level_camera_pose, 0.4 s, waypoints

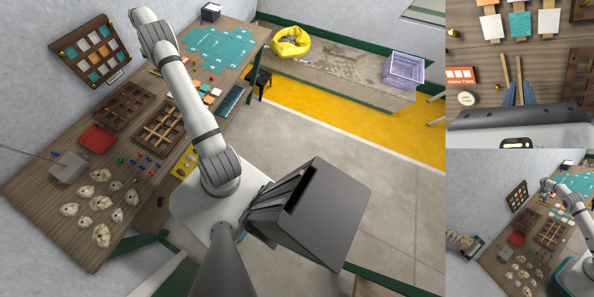R -362 579 780, 0 100 0, -49 0 -87, 15. Base. Camera 1486, 0 91 41, 100 0 0
R409645445500600500451500413015 B500500500

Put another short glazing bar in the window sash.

R414660443
